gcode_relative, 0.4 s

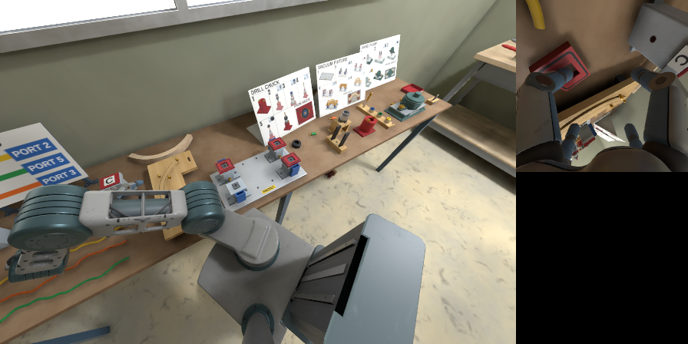R 561 133 897, 22 -73 -64, 18 -62 77, 134, tips 0 -76 158, 76 0 157, 0 77 158, -76 0 157. Base. Head -55 55. Camera -19 105 1546, 33 -47 -82, -82 -57 0

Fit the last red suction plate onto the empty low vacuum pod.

G91 G1 X0.1 Y-0.7 Z13.5 A0.0 B0.0 C0.0 S133.5
M100 (thumb) 0.0 2.4 0.1
M100 (index) -3.2 0.0 0.0
M100 (middle) 0.0 -2.7 0.0
M100 (ring) 3.2 0.0 0.0
